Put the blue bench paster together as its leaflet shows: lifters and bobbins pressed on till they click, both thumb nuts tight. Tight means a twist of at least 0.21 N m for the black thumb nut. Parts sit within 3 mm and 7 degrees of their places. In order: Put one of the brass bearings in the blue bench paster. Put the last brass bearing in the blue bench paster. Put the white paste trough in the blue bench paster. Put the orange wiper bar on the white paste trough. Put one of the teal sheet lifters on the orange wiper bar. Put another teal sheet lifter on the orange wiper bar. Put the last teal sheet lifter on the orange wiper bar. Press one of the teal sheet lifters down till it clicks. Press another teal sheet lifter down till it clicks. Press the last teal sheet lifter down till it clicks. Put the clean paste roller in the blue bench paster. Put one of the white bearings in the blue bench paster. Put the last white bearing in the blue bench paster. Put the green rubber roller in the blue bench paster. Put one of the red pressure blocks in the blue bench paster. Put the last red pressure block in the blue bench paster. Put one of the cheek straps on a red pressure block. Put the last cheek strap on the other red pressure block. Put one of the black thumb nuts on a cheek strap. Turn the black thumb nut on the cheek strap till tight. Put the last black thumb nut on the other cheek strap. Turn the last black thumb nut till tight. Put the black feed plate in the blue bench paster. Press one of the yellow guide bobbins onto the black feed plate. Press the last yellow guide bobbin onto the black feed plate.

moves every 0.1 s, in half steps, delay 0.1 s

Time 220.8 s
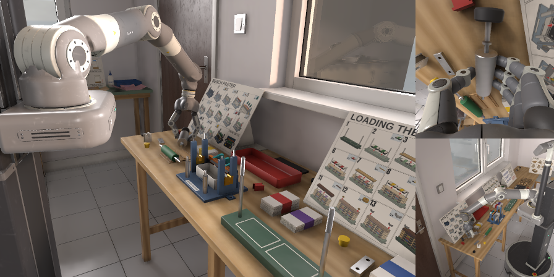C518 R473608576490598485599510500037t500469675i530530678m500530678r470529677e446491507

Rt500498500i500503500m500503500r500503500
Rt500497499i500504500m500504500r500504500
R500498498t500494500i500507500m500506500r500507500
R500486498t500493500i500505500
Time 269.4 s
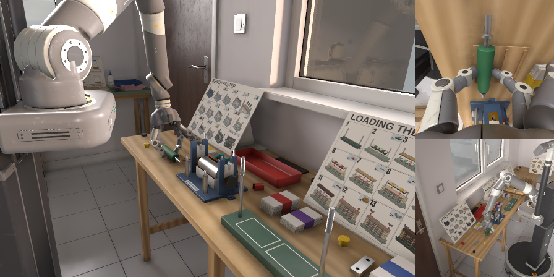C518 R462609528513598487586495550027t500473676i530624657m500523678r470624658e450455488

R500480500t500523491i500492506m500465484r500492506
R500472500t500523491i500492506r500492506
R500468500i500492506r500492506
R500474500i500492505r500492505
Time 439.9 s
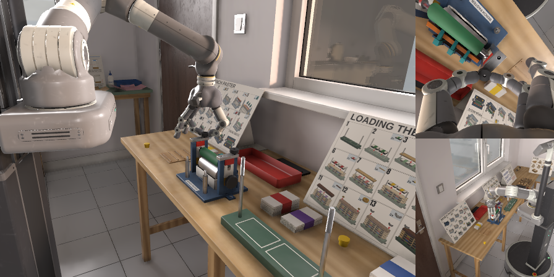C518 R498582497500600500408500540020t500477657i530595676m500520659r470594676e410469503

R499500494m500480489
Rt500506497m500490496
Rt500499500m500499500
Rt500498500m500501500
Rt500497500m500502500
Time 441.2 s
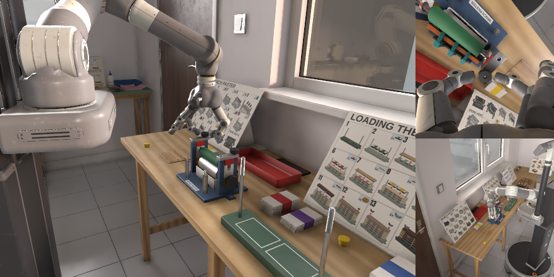C518 R498582496499600500408499540038t500469657i530619662m500530660r470621661e410469503

Ri500505496
hold
hold
R500500500500468500500i500504496r500501499
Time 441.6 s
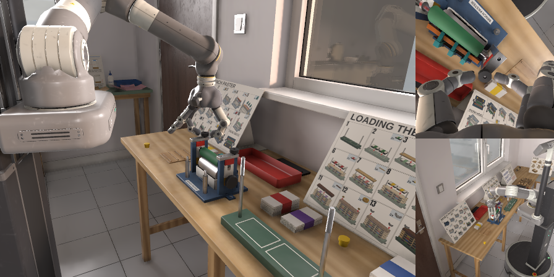C518 R498582496499600500408499540037t500469658i530621660m500529660r470624658e410469503

R500500500500422500500
R500500498500398500500i500503497
R500500498500394500500i500504496
R500498500500394500500
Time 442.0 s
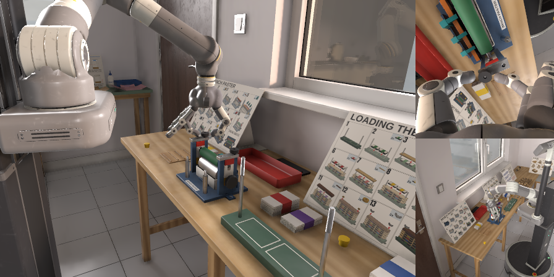C518 R498582496499600500400499491037t500469658i530621660m500529660r470625657e414461499

R500498500502394500500
R500498500502394500500
R500500500500394500500
R500500500500394500500e534466467
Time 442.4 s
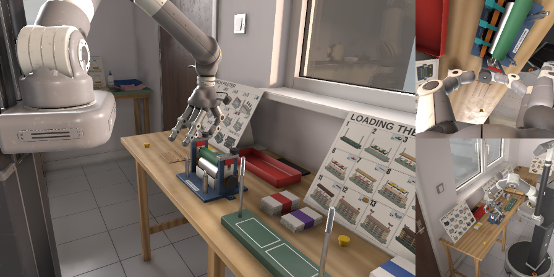C518 R498582496500600500440500420037t500469658i530622660m500529660r470625657e422450491

R500498500500394500500
R500498500500394500500
R498500500502398502500t500502500i500503497m500498500
R500500500502428502500t500505500m500495500
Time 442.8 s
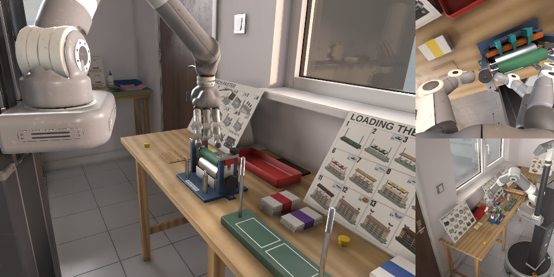C518 R498582496500600499519499402037t500469658i530622660m500529660r470625657e430442483

R500498500500472500500m500495500
Rt500504500m500495500
Rt500503500m500495500
Rm500499500
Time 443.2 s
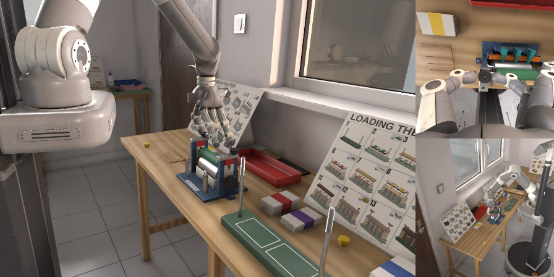C518 R498582496500600500550500413027t500473658i530621660m500524660r470625657e433440480

Rt500503500
R500500500t500499499m500498499
Rt500504497i500502499m500489495r500496504
R500500498500516500500t500507496i500497502m500483492r500493506
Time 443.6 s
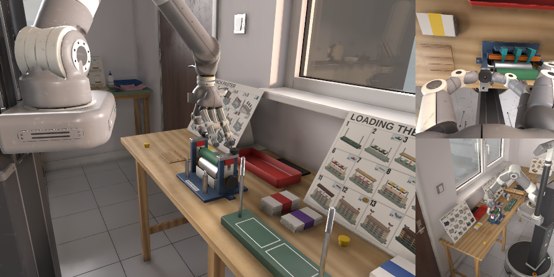C518 R498582496500600500549500413025t500475658i530621660m500524660r470625657e433440480

R500500500500536500500t500505497i500493506m500489495r500493506
R500500502500548500500t500506498i500492506m500489496r500492506
R500500502500552500500t500508497i500492506m500487494r500492506
R496500501500552500500t500509497i500492505m500484493r500492506
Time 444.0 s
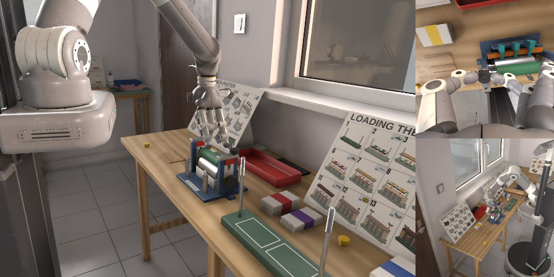C518 R498582496500600500528500404022t500475657i530616665m500521659r470617663e432441482

R495500503500550500500t500510496i500492505m500482491r500492505
R495498503500534500500t500511495i500492505m500480490r500492505
R498500502500514500500t500512494i500492505m500478488r500492505
Ri500493504r500492505
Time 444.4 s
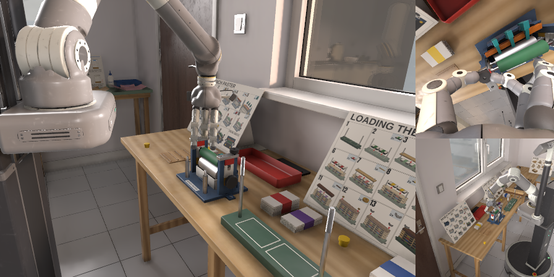C518 R498582496499600500494500400020t500477657i530606671m500520659r470607670e428444485

hold
Ri500497501
hold
Rt500510495i500498501m500480490
Rt500505498i500500501m500490496
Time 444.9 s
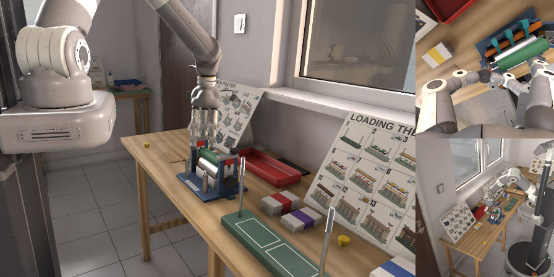C518 R498582496499600500493500400019t500477657i530598675m500520659r470600675e428444485

Rt500499500i500501500m500499500
Rt500498500m500501500
Rt500497500m500502500
R500500500t500496500m500503499
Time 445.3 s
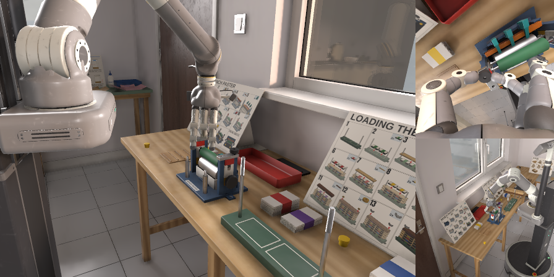C518 R498582496499600500493500400023t500476657i530599675m500522660r470600675e428444485

Rt500493500i500510494m500506499r500510494
Ri500514491m500507500r500514491
Rt500496501i500515490m500505501r500514491
Ri500515489m500502501r500513490
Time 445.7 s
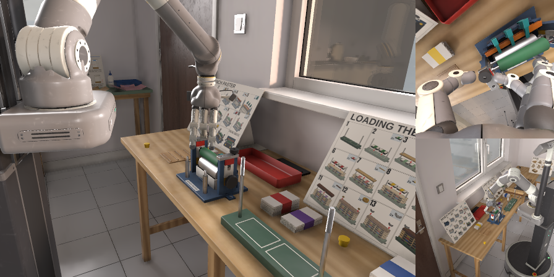C518 R498582496499600500492500400035t500470657i530609669m500528659r470609669e428444485

Ri500512490r500512490
Ri500509493r500510492
Ri500505496
hold
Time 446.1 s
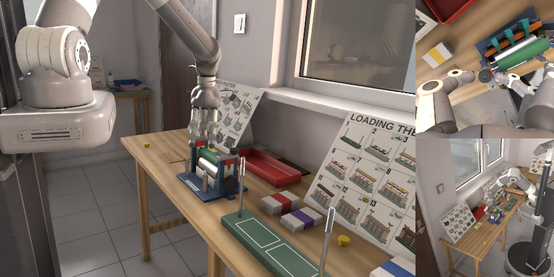C518 R498582496499600500492500400038t500469658i530623658m500530660r470624658e428444485

hold
Rt500505500m500495500
hold
Rm500495500
Rt500503500m500495500
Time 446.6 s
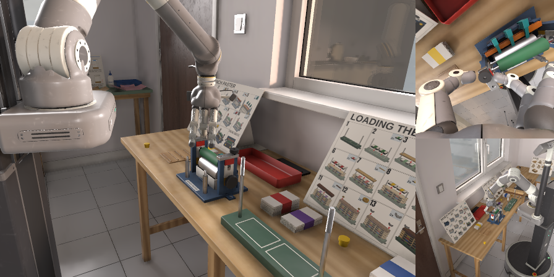C518 R498582496499600500492500400032t500472658i530624657m500526660r470625657e428444485

Rt500502500m500495500
Rt500503500m500495500
Rt500503500m500500499
R500500500500506500500t500504500m500501500
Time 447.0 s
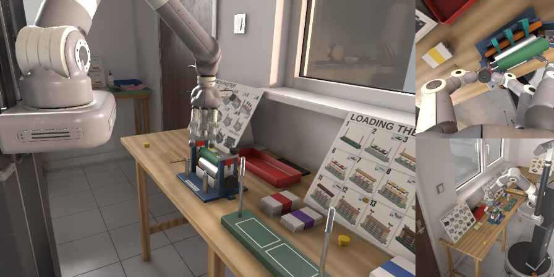C518 R498582496499600500492500400024t500475658i530624657m500522661r470625657e428444485

R500500502498530500500t500501499m500495498e482516516
R500500500498554500500t500506496i500495504m500485493r500497503
R500500500500564500500t500511493i500493506m500477488r500493506
R500500500500562500500t500513492i500492506m500476486r500491508
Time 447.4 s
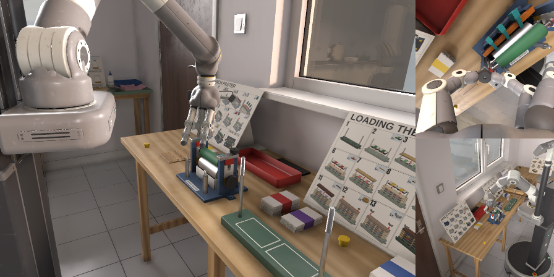C518 R498582496499600500458499409022t500476657i530621660m500521660r470622660e424448489

R497500503500538500500t500513493i500492506m500476487r500492506
R494498507500514500500i500492506r500492506
R494498507i500492505r500493505
Ri500492505
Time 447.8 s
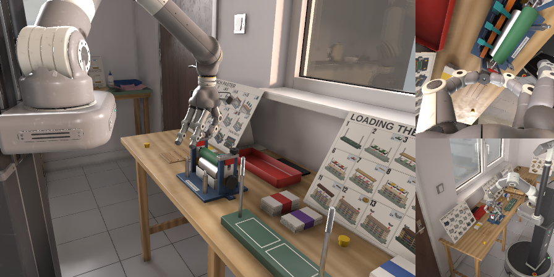C518 R498582495499600500443499418020t500477657i530612667m500520659r470610669e423450491

Ri500492505
Ri500492505r500501499
Rt500509496i500495503m500482491
Rt500503499i500501499m500493498r500501499
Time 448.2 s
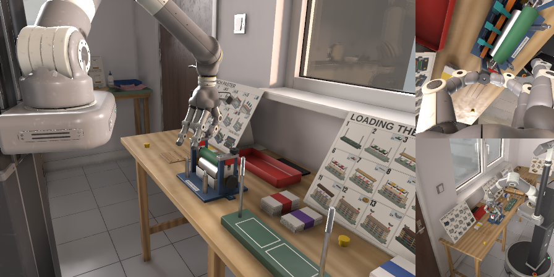C518 R498582495499600500443499418020t500477657i530603673m500520659r470605672e423450491

Rt500499500i500505497m500501500
Rt500498500m500501500
Rt500497500m500502499
R500500502t500496500m500502499r500505497
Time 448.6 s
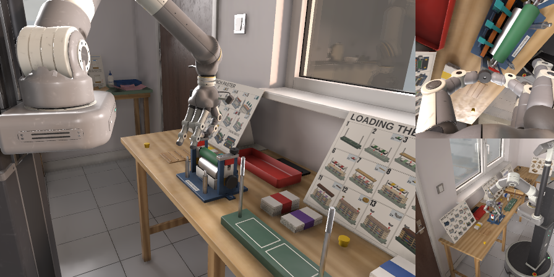C518 R498582496499600500443499418024t500475657i530606671m500523661r470601674e422450491

Rt500492500i500509494m500507499r500507495
Rt500495501i500513491m500507500r500513492
Ri500514490m500505500r500518487
Ri500510492m500501500r500517487
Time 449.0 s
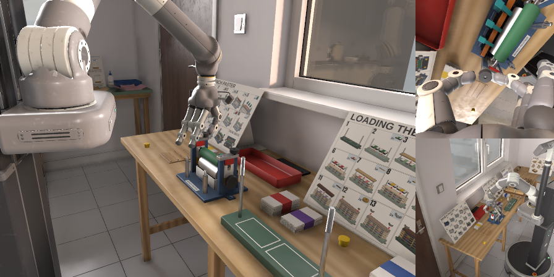C518 R498582496499600500443499418037t500469658i530618663m500530660r470611669e422450491

Ri500506495r500509493
Rr500505496
Ri500502498r500505496
hold
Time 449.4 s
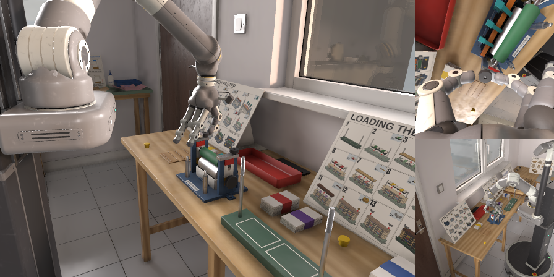C518 R498582496499600500443499418037t500469658i530624658m500530660r470619662e422450491

Rr500505496
Rt500504500m500496500
Rt500505500m500495500
Rm500495500
